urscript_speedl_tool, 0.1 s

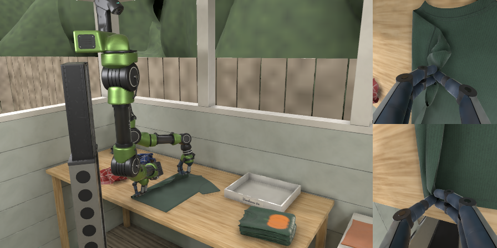R -300 822 1633, -30 92 23, 74 38 -56, 0, tips 0 -6 146, 12 7 146, -12 6 146. L -44 802 1863, -31 92 23, 73 38 -56, 0, tips 0 6 146, 12 -5 147, -12 -5 147. Base. Camera 1659, -1 25 97, 100 2 0

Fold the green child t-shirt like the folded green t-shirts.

speedl(in_tool([0.004, 0.014, 0.017, 0.16, 0.01, 0.00]), a=5) # right
rq_move(255) # right
set_thumb([0.000, 0.000, 0.000]) # right
set_index([0.000, 0.000, 0.000]) # right
set_middle([0.000, 0.000, 0.000]) # right
speedl(in_tool([0.001, 0.032, 0.059, 0.08, -0.03, 0.00]), a=5) # left
rq_move(255) # left
set_thumb([0.000, 0.000, 0.000]) # left
set_index([0.000, 0.000, 0.000]) # left
set_middle([0.000, 0.000, 0.000]) # left
set_base([0.000, 0.000, 0.00])
